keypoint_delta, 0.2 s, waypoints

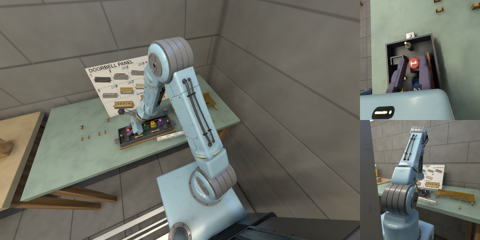R -288 564 372, -71 64 -29, -37 0 93, 28. Base. Camera 615, 0 79 61, 100 0 0

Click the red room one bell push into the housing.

R499498502 B500500500
